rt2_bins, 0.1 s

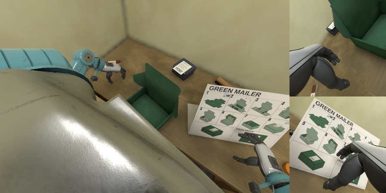R 413 -195 126, 21 35 -91, 89 31 32, 82, tips 15 -2 124, 21 95 126, 4 96 125. L 275 468 119, 0 -1 -100, -96 27 0, 58, tips 15 -11 124, 21 -83 125, 4 -84 125. Base. Head 45 60. Camera 83 47 659, 36 36 -86, 71 -71 0

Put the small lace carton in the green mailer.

0 135 116 128 125 131 120 37 128 128 128 128 128 128 128 128 128 132 136 128 129 127 142 101 128 128 128 128 128 128 128 128 128 128 128 128 128 128
